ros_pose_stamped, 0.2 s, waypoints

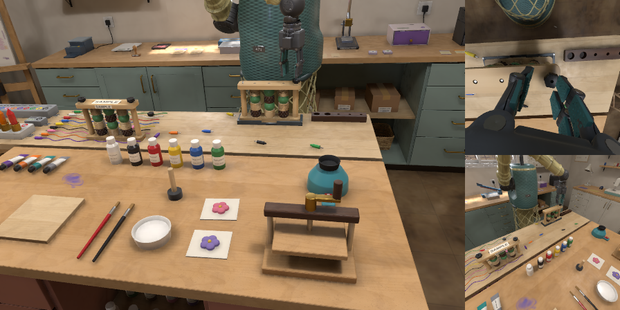R 499 259 1051, 0 0 -100, 8 100 0, 42. Base. Camera 1735 663 1467, -75 -42 -51, -45 89 -7
pose: {position: {x: 0.4985, y: 0.2590, z: 1.0514}, orientation: {x: -0.041, y: -0.999, z: -0.001, w: 0.001}}
gripper: {position: 0.0416}
base: {forward: 0.0000, left: 0.0000, turn_left: 0.000}

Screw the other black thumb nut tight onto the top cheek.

pose: {position: {x: 0.5088, y: 0.2103, z: 1.0574}, orientation: {x: 0.002, y: -1.000, z: 0.001, w: 0.000}}
